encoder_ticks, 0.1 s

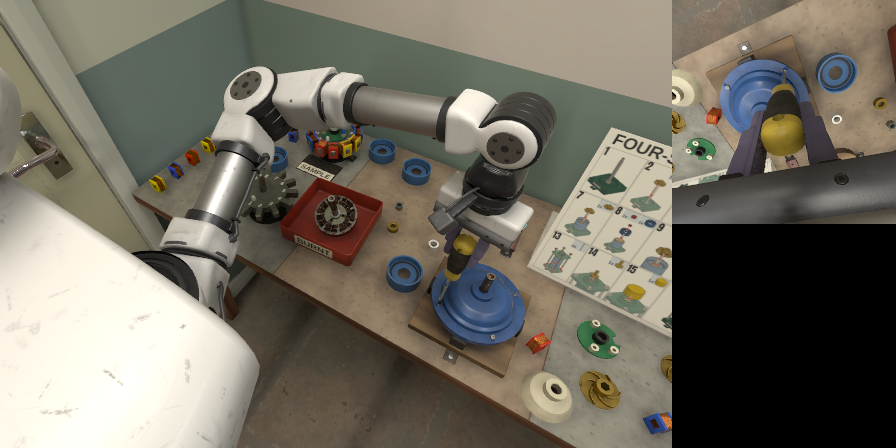R joints -22 106 71 110 68 101 96, 583 -253 1023, 0 0 -100, 16 99 0, 30. Torso joints 575. Base. Camera 199 -266 1499, 54 34 -77, 53 -85 -1
1796,3254,2861,3305,2821,3199,3140,30,575,0,0,2048

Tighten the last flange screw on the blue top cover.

1800,3242,2860,3307,2829,3204,3490,20,574,0,0,2048
